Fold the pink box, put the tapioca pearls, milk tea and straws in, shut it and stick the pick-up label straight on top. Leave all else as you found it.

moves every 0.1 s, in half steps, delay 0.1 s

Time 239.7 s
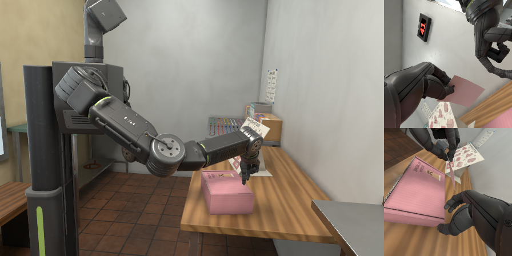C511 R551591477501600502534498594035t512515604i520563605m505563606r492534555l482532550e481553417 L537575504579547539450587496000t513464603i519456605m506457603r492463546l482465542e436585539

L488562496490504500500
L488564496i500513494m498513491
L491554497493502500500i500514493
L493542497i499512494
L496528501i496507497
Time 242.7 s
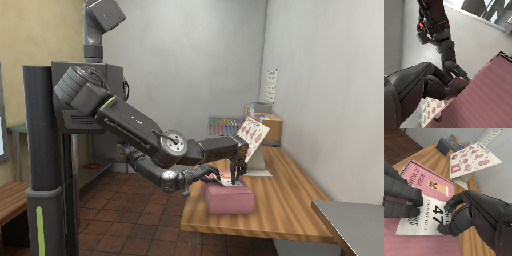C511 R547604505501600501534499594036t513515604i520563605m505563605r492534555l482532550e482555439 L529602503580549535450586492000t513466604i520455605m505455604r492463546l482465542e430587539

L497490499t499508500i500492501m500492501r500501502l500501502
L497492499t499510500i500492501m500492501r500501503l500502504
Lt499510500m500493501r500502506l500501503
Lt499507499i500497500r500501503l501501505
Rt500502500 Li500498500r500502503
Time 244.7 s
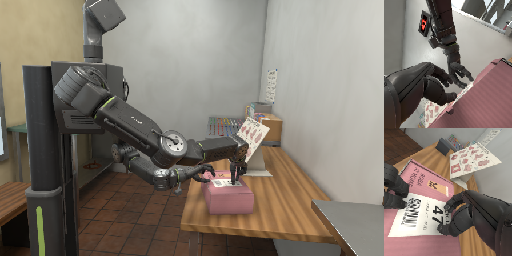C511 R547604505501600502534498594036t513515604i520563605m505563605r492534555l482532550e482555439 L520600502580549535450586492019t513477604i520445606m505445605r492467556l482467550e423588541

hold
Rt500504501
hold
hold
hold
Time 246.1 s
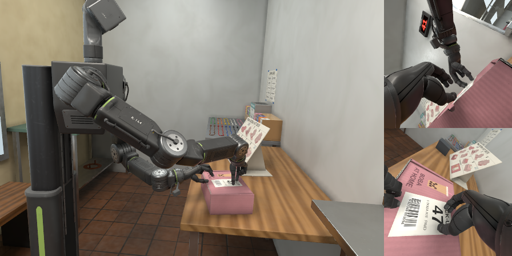C511 R547604505501600501534498594035t513515604i520563605m506563605r492534555l482532550e482555439 L520600502580549535450587492019t513477604i520445606m505445605r492467556l482467550e423588541

R494484499 L470482535e474502540
R477476499 L461472560e462500565
R452476497t500499500 L462462584e459494581
R441490494t501498500 L472458601e463488591
R449506493m500499499 L479456611
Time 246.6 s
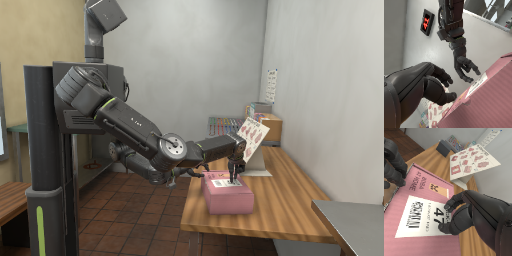C511 R543601505501600502534498594034t512517604i520563605m505564606r492534555l482532550e480558433 L515595513580549535450586492019t513477604i520445606m505445605r492467556l482467550e417587552

R468520495 L486458614
R484524498t500499500 L488458617
R494520499 L489464594
L493474561
R496496498 L495486528
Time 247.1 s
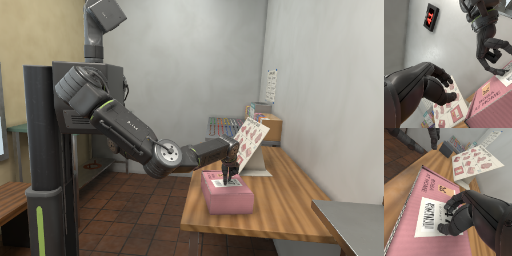C511 R539604505501600502534498594035t512515604i520563605m505563605r492534555l482532550e478560431 L512588533580549535450586492019t513477604i520445606m505445605r492467556l482467550e411583568

R493482497
R476474497m501501501
R451474495
R439490493
R448508494
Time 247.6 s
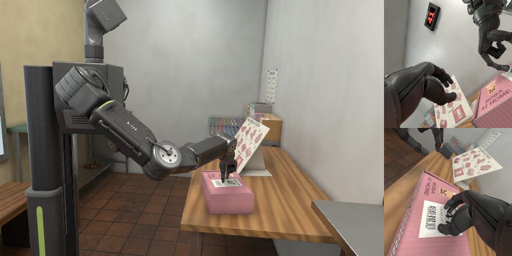C511 R534601504501600502534498594036t512515604i520563605m506564606r492534555l482532550e476562427 L512588534580549535450586492019t513477604i520445606m505445605r492467556l482467550e410583569

R468520495
R484524498
R494520499
hold
R497494499
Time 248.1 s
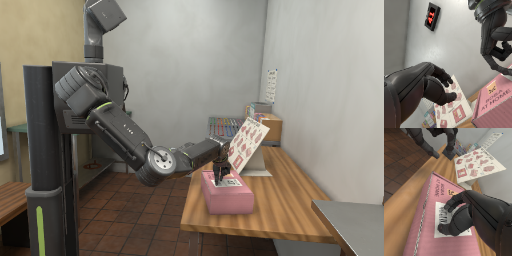C511 R530604504501600502534498594035t512515604i520563605m506563605r492534555l482532550e474564426 L512588534580549535450586492019t513477604i520445606m505445605r492467556l482467550e410583569

R496474498m499500500
R497466499
R497470499
hold
hold
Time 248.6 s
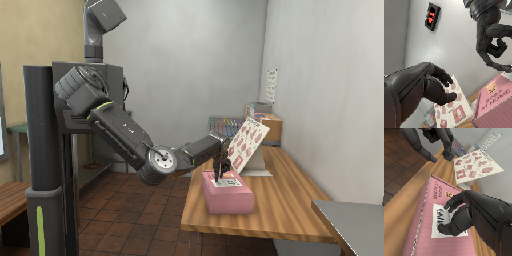C511 R530600504501600502534498594035t512515604i520563605m505563605r492534555l482532550e475563425 L512588534580549535450586492019t513477604i520445606m505445605r492467556l482467550e410583569

R499496498
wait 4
L497498499
hold
hold
R496466491t500497500i500504500m500503500 L489468505t500504500i500496500m500496500
R493436476t500491500i500509500m500509500 L475440517t500510500i500490500m500490500
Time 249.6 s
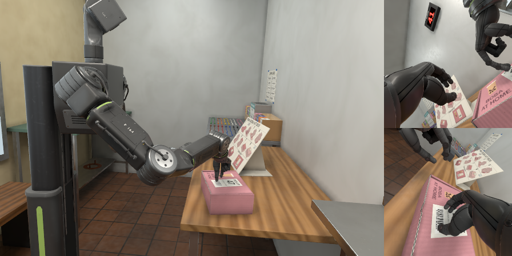C511 R530599504501600502534498594036t512515604i520564605m505564605r492534555l482532550e475563425 L512587534580549535450586492021t513477604i520444606m505444605r492467556l482467550e410583569

R487418441t500487500i500513500m500513500 L447430543t500515500i500486500m500485500e463470556
R480420410 L426442562t500517500i500483500m500483500
R473426383 L433464555t500513500
R472432369e479468384 L456480535m500493500
R470434363e477450373
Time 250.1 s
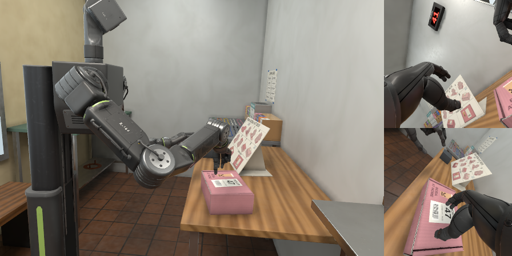C511 R527585488501600502534498594062t512502604i520576605m505577605r492534555l482532550e473559410 L502577543580549535450586492060t512497604i520425606m506425605r492467556l482467550e402576580

R472438367e477430370
R477454402e481440401
R484472441
hold
hold
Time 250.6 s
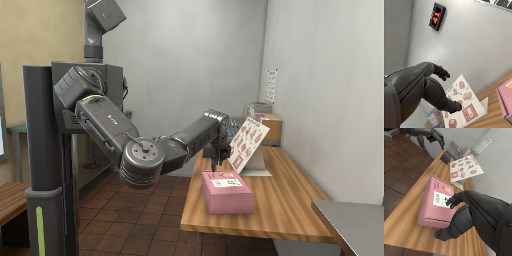C511 R523577470501600502534498594062t512502604i520576605m505577605r492534555l482532550e470550392 L501577543580549535450586492062t512498604i520424606m506424605r492467556l482467550e401576581

hold
hold
hold
hold
hold
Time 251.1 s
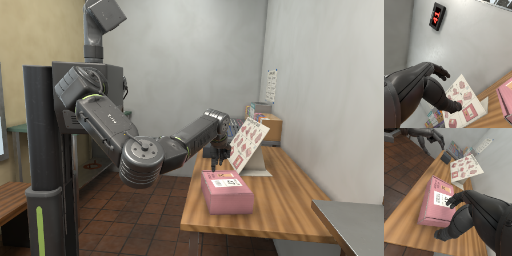C511 R523577470501600502534498594062t512502604i520576605m505577605r492534555l482532550e470550392 L501577543580549535450586492062t512498604i520424606m506424605r492467556l482467550e402576581

hold
R499500498
hold
hold
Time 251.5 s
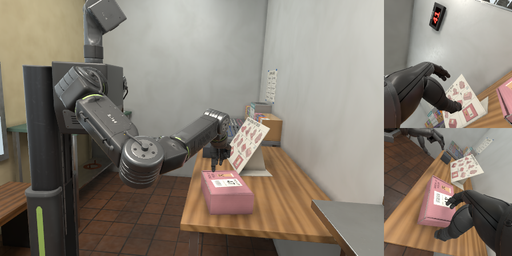C511 R523577470501600502534498594062t512502604i520576605m505577605r492534555l482532550e470550392 L501577543580549535450586492062t512498604i520424606m506424605r492467556l482467550e402576581

hold
hold
hold
hold
hold
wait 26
done
